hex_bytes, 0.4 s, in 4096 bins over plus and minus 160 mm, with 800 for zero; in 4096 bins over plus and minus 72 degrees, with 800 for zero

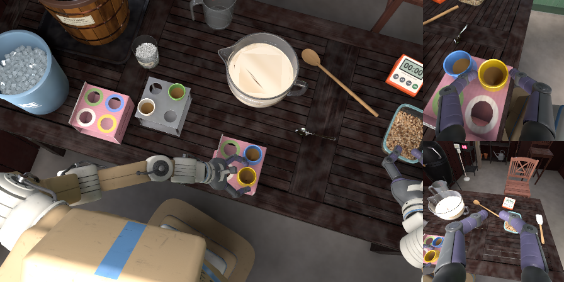R 428 918 200, 17 50 85, 98 0 -20, 20, tips 0 -19 146, 0 18 147. L 94 1264 203, 75 66 4, 5 0 -100, 59, tips 0 38 146, 0 -37 147. Base. Camera 1389, -1 97 24, 100 1 0

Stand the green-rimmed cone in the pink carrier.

800800800800800800D7280080080080080080087B7D76628058067FB8858007EE7FF800800800800800800
